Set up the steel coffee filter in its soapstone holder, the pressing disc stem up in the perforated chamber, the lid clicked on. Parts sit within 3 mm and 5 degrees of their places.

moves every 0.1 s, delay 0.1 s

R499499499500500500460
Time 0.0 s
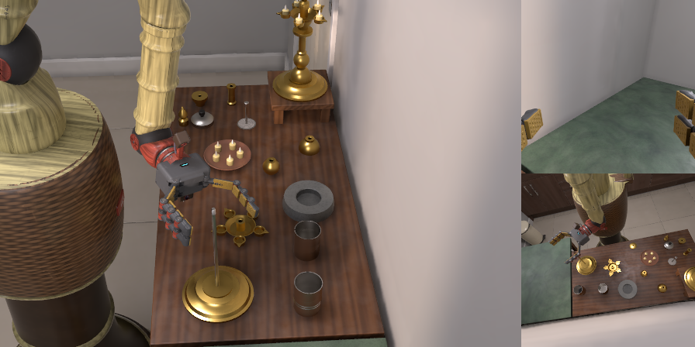C541 R487732474555508417418486444132e454622532

R503495504501500501460
R509489512504499503460
R517483524507497505500
R523482534511496508460
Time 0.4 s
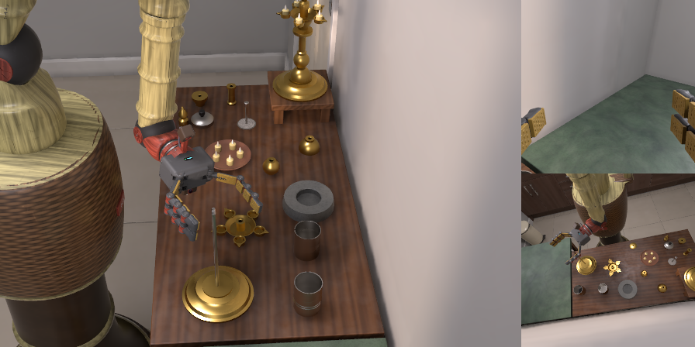C541 R490729478556512418419485443124e453618534

R528486540513495510466
R531494543514495511500
R531506541515495512500
R530515539516494512500
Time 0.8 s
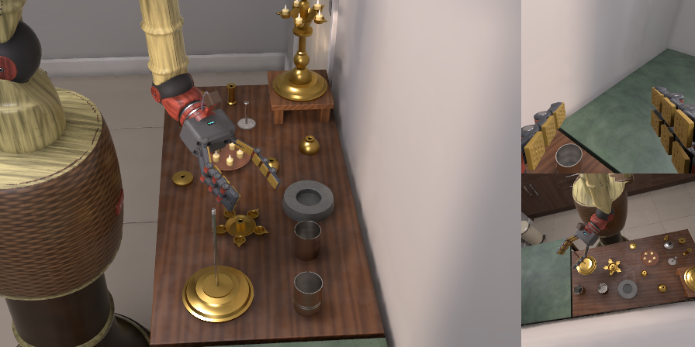C541 R501725495558534426425486435089e442601542

R527524535516494512500
R523531532516494512500
R521536529516494512500
R520539528516494511500
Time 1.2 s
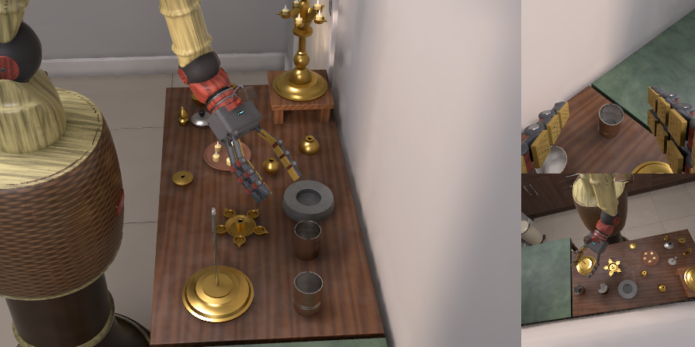C541 R514738511555560442434490426086e443597545

R520543526516494511500
R520546524516494512500
R518546519514495511500
R516544514512495509500
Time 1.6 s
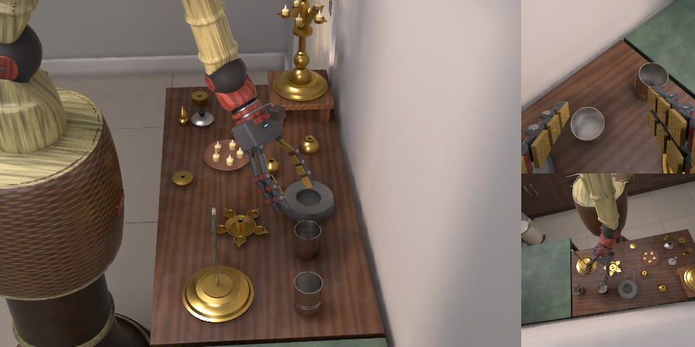C541 R522754521549577459440495420086e450601544

R511538507509496506500
R507530500506498503500
R502518497
R499507497
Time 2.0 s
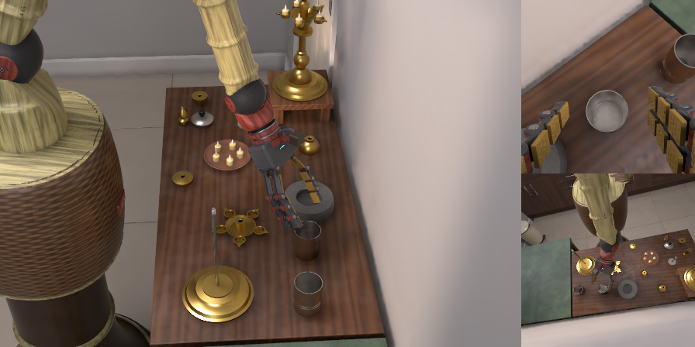C541 R527769524544584469443499418086e459611542

R499500498
hold
hold
hold
hold
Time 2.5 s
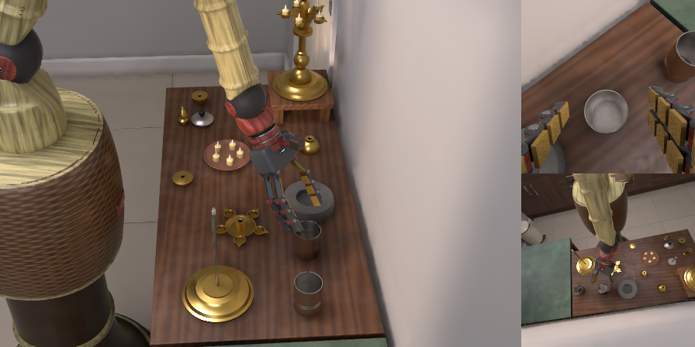C541 R527770524544584469443500418086e460612541

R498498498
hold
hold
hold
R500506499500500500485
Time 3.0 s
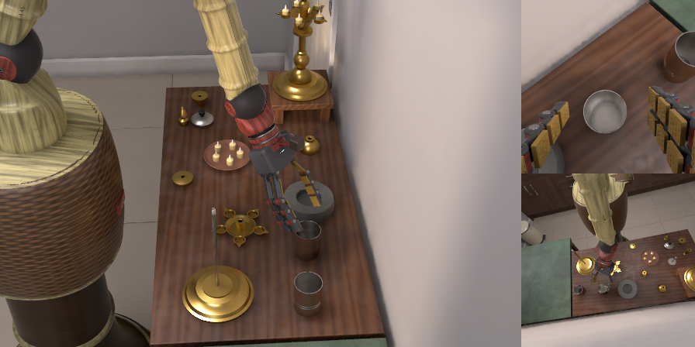C541 R527770523544584469443500418086e459612541

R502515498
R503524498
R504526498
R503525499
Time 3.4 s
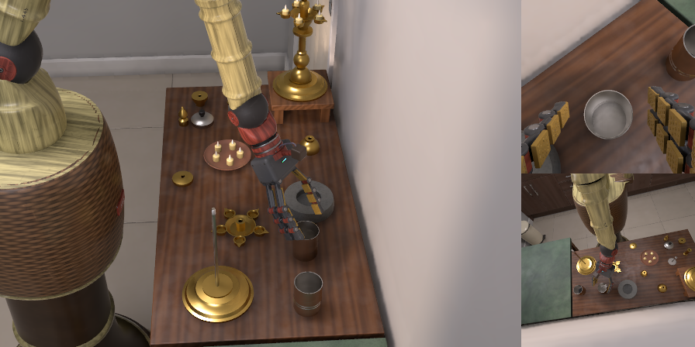C541 R528777523544584469443499418085e463618541

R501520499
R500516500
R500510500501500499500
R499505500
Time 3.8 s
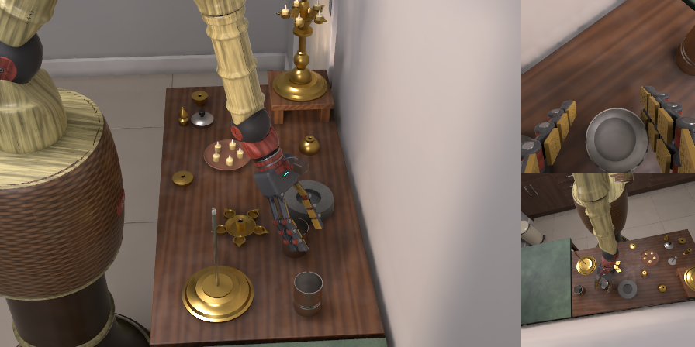C541 R529785523544584469443499418072e467626541

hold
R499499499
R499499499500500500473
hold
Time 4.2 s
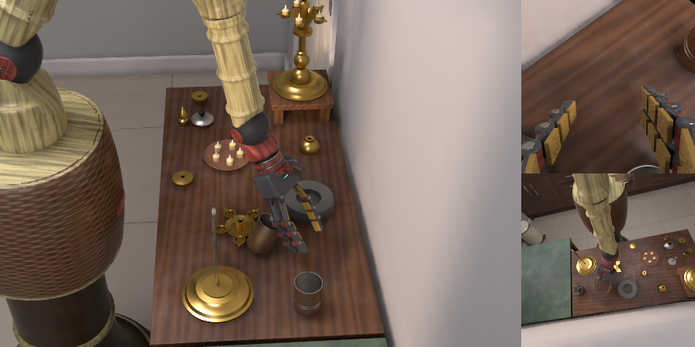C541 R529787523544584469443500418071e467627541

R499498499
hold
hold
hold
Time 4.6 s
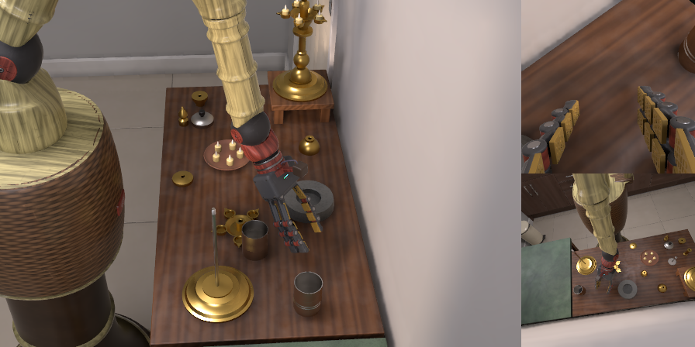C541 R529787523544584469443500418061e467628541

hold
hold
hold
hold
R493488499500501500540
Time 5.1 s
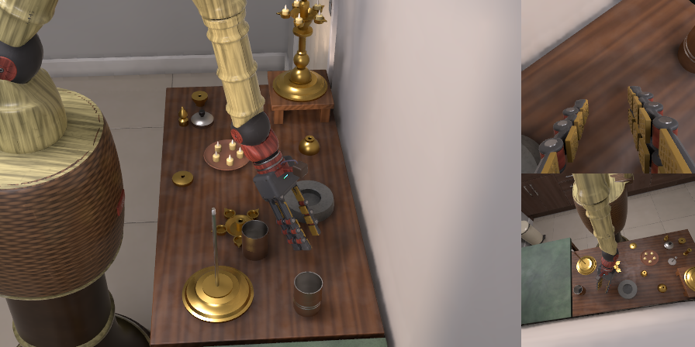C541 R529787523544584469443500418044e467628541

R487476500500502500540
R478465500501503500540
R469463501501505500540
R461466501501506500540
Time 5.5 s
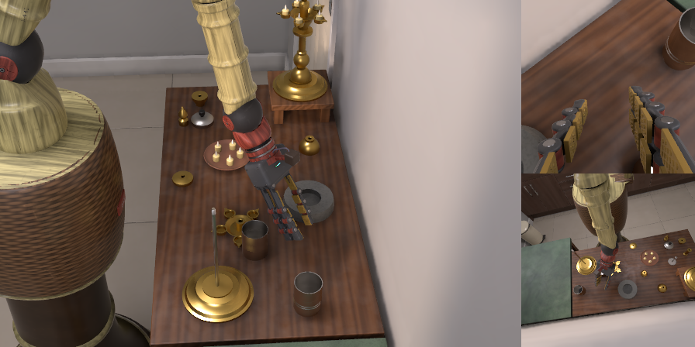C541 R523777523543584468441500420049e462620541

R456474501500506501500
R455483500500505501500
R458491501500504501500
R467500500e494499505
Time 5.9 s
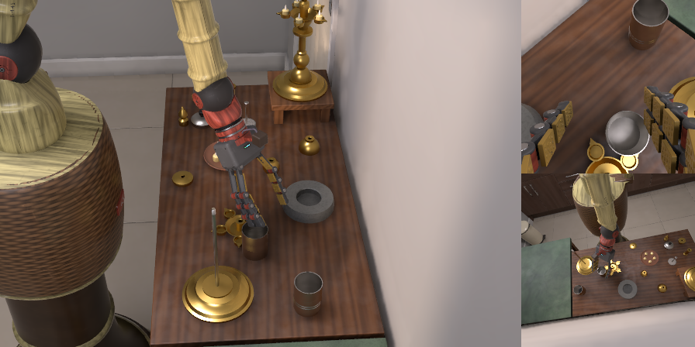C541 R506767524541585466435501424083e451608543

R478507500e502505504
R489507499
hold
hold
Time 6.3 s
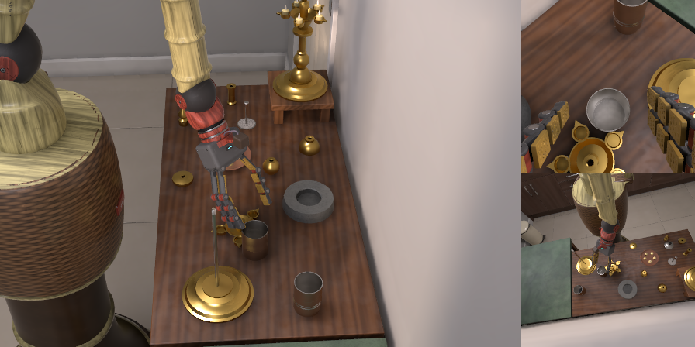C541 R498770525540585465434500425086e449608545

hold
hold
hold
R500507498500500500485
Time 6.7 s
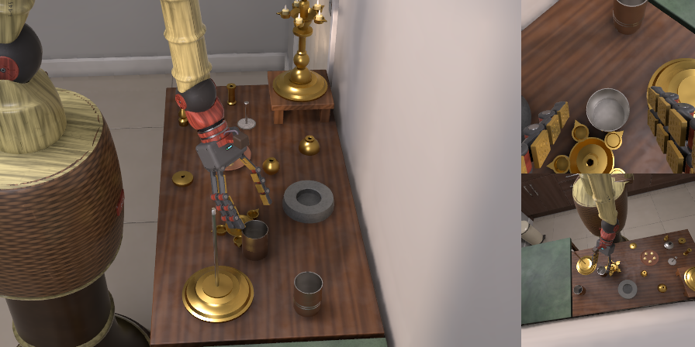C541 R498769525539585465434500425086e449608545

R502516497
R503524496
R504526496
R502525497
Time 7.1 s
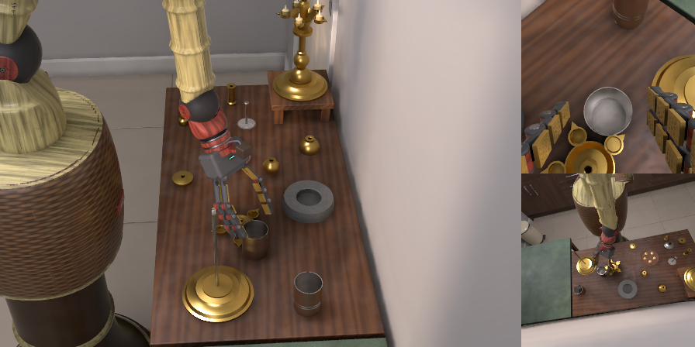C541 R499777524539585465434500425082e453613545

R500521498
R500515499
R499511499
hold
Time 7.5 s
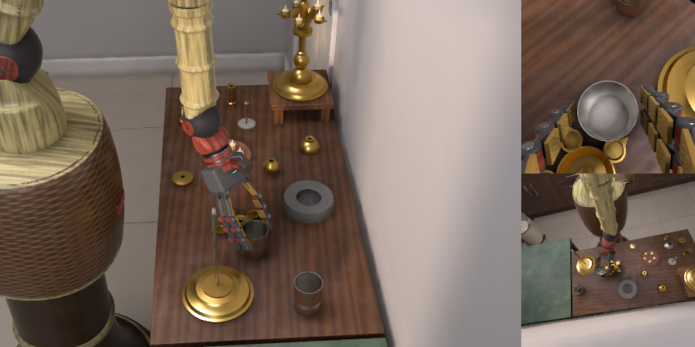C541 R500786523539585465434500425071e457622545

R498501499
hold
R498499499500500500473
hold
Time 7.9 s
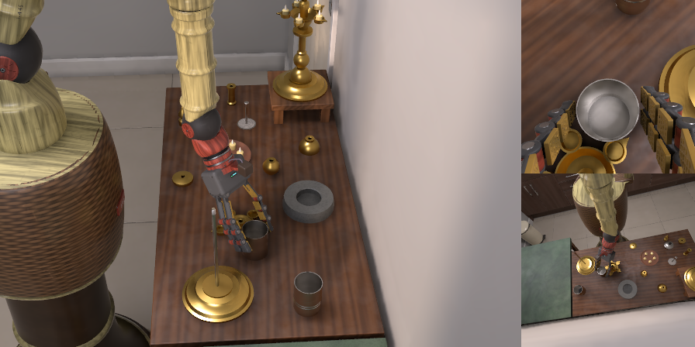C541 R500787523539585465434500425071e458624545

hold
hold
hold
hold
hold
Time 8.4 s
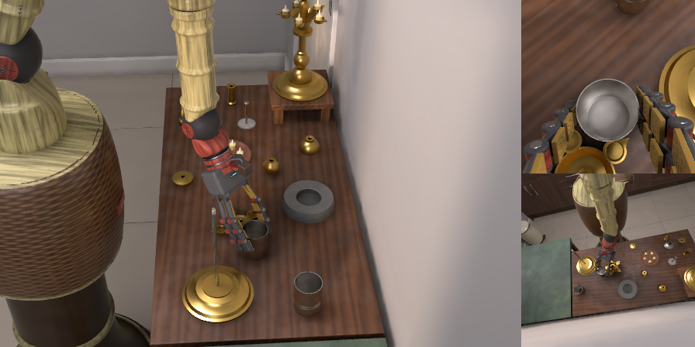C541 R500787523539585465434500425058e458624545

hold
hold
hold
R499487499
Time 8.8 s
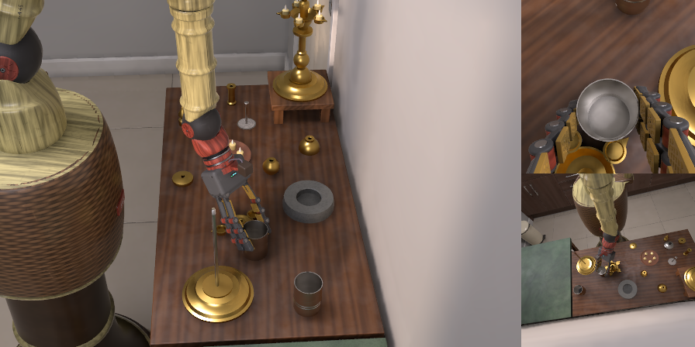C541 R500787523539585465434500425056e458624545

R500475500
R502464502500498500500
R504461505500496500500
R510463512500495500500
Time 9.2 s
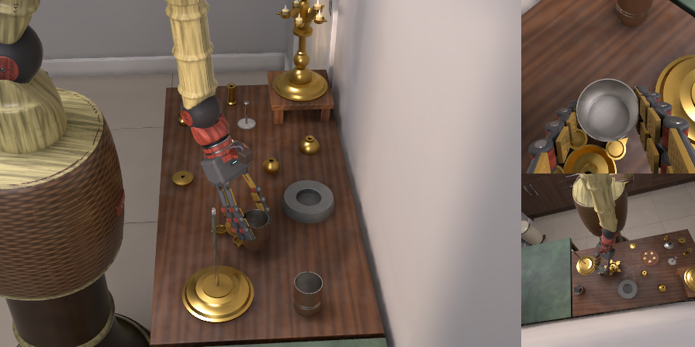C541 R500777524540585466435500424056e454617544

R516470519500493500500
R524480528500491500500
R530488534500489500500
R533496539500488500500
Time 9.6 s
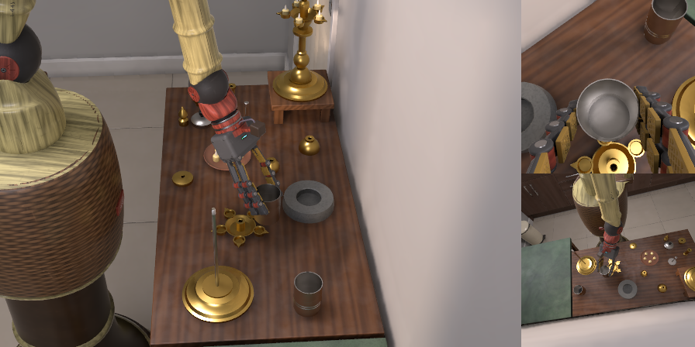C541 R508766533543585470444500417056e449607547

R533501540501488499500
R532505540501488499500
R532506539501489499500
R529509535501491500500
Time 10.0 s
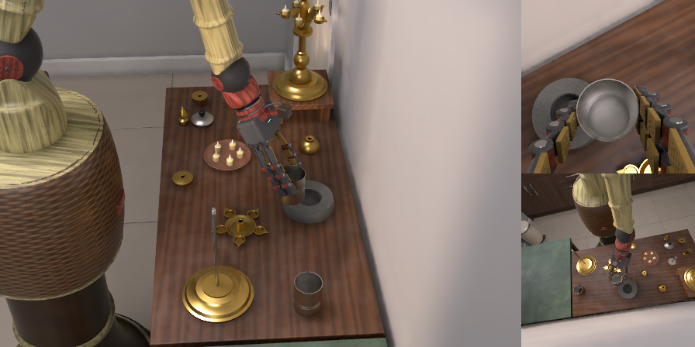C541 R522767550548585478458500409056e454609554

R524511529501493500500
R516513519
R508513510500498499500
R502508502
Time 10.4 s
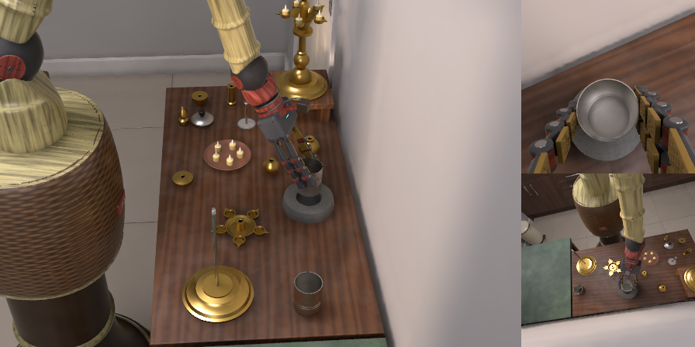C541 R532773561549585482465500406056e459615560

R499502499
hold
hold
R498502499
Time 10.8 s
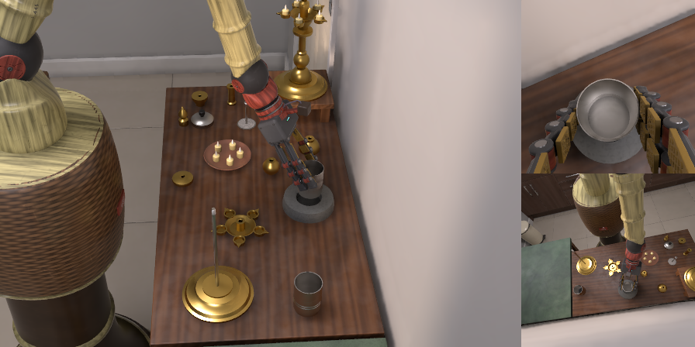C541 R532775561550585482466500406056e461618560

R498506499
R498509499
R498509499
R498509499
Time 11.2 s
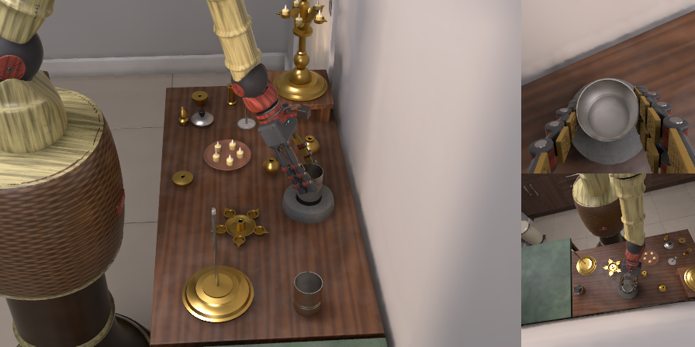C541 R532778561550585482466500406056e461620561

R498509499
R498508499
R499506499
R499504500
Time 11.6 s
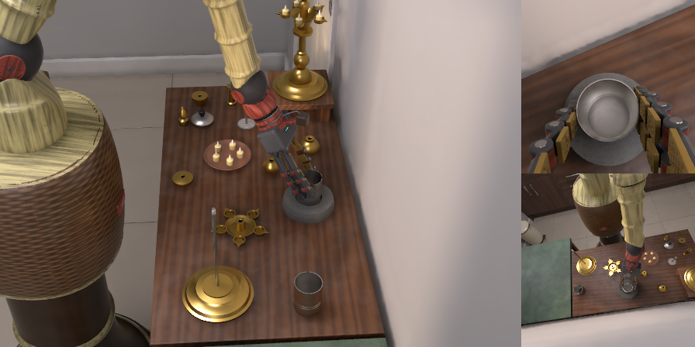C541 R532782561550585482466500406056e463624561

R499502499
R498501499
R499499499
hold
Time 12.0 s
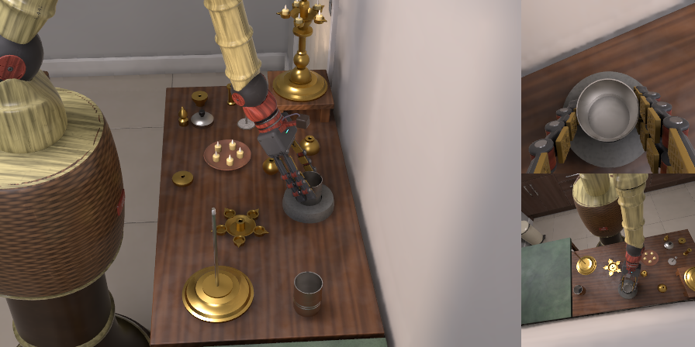C541 R532784561550585482466500406056e463626561

hold
R499498499500500500525
hold
hold
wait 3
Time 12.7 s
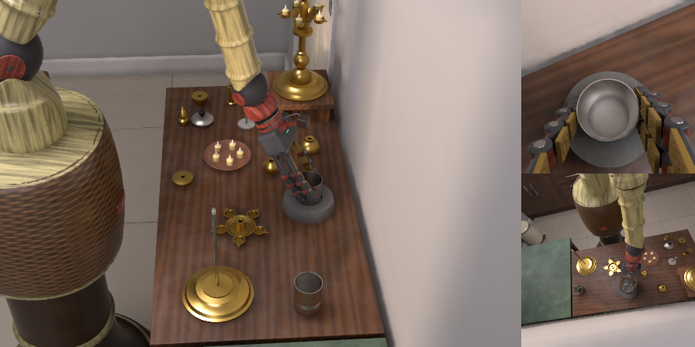C541 R532784561550585482466500406060e463626562

hold
hold
hold
hold
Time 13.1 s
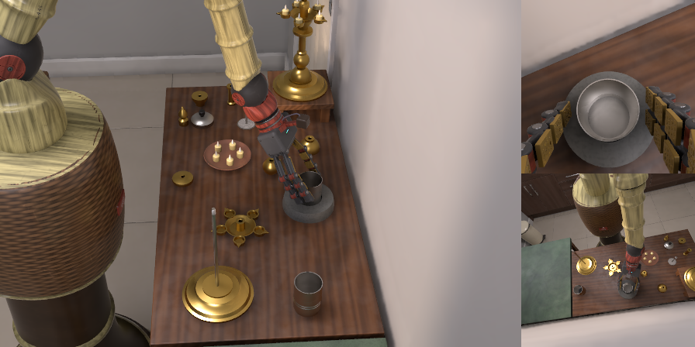C541 R532784561550585482466500406082e463626562

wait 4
R498498499
hold
hold
hold
R498486499
R496473497500500500505
R495463489501502500500
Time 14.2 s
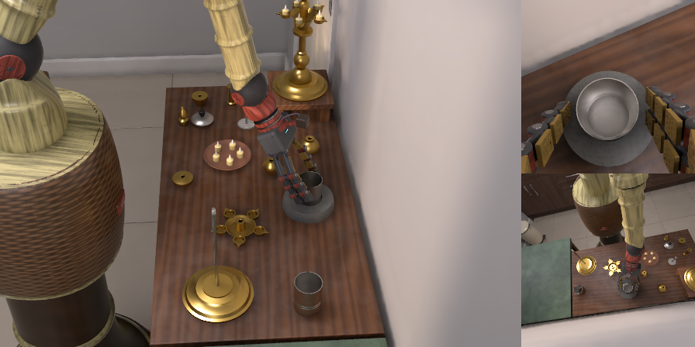C541 R531782561549585482466500406082e463624561

R493462477500504500500
R494466462500507500500
R494472452500509500500
R494480444500511500500
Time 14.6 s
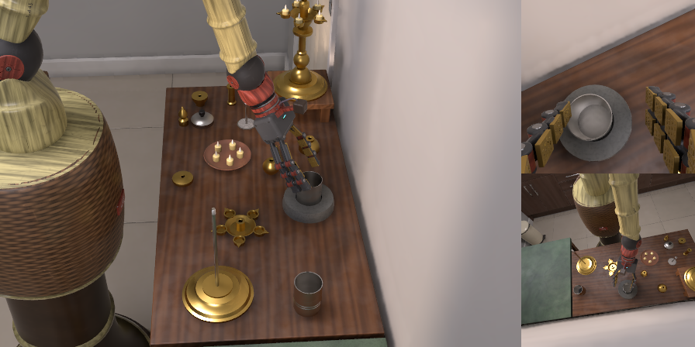C541 R529768553549585480461500408083e457612555

R494484442499512499500
R494489441499513499500
R494492442499514500500
R495494441499514500500
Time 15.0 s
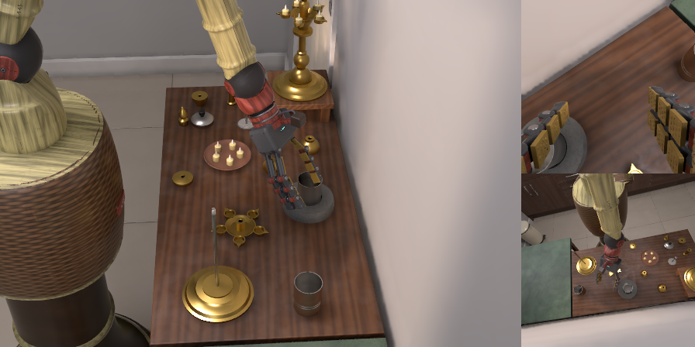C541 R527761530546585472447501415087e454606543

R495495441499513499500
R494498440500512499500
R495501441500512499500
R498506446499511500500
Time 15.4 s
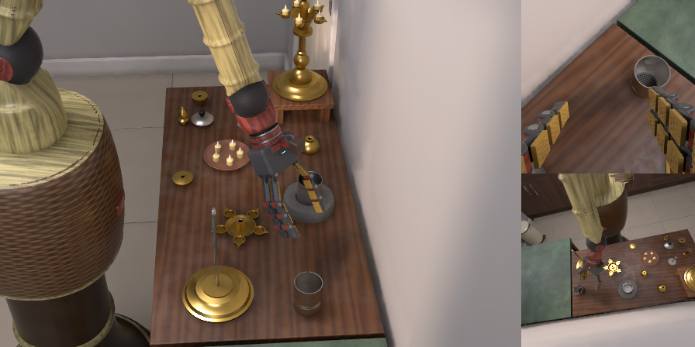C541 R525760507540584465433501426087e454605532

R500512454499508500500
R502516469499505500500
R502517483
R501510494
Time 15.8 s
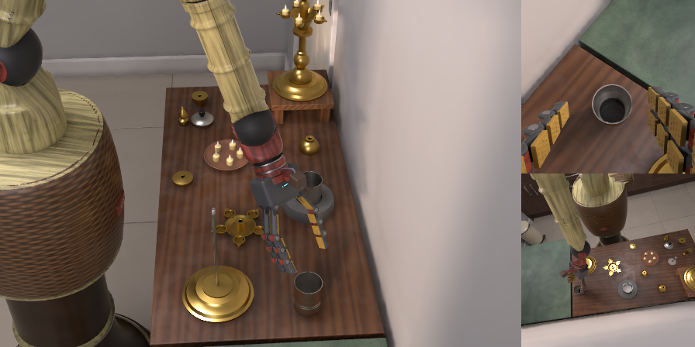C541 R525765487536585460424501435087e458610522

hold
hold
R499499500
hold
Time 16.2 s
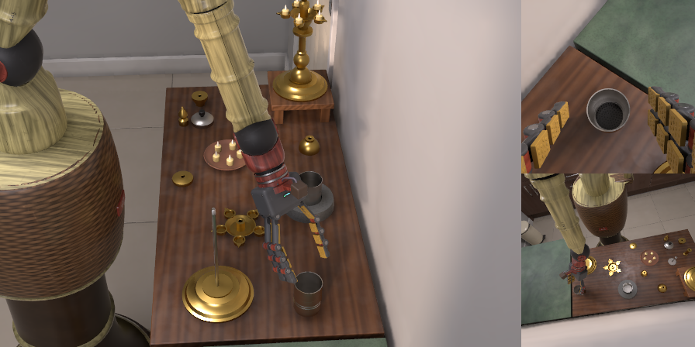C541 R526767486536584460424501435087e459613521

R500504499500500500485
R501510498
R501519496
R503524495
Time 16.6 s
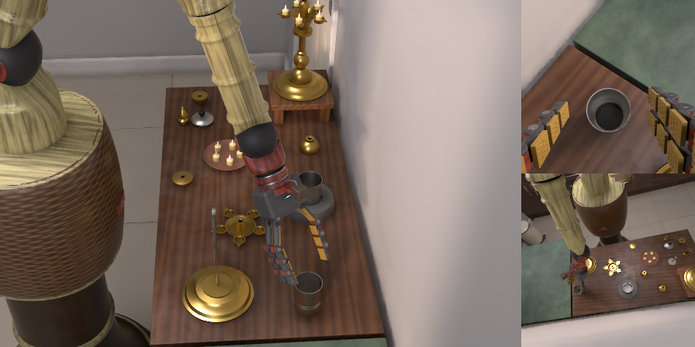C541 R526770486535584460424501435087e461615520

R502526496
R501523497
R500518499
R499512500
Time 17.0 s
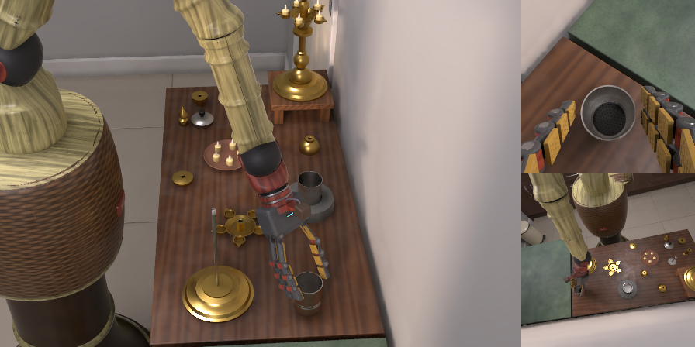C541 R528781484535584459424500435072e465624519

R499507500
R499502500
hold
hold
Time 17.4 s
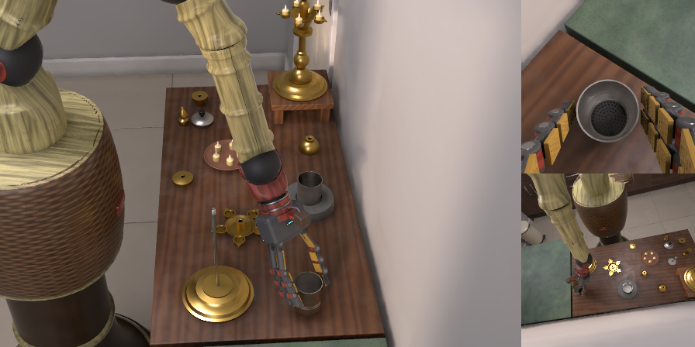C541 R528785484535584459424501435072e466628518

R499499500500500500473
hold
hold
hold
hold
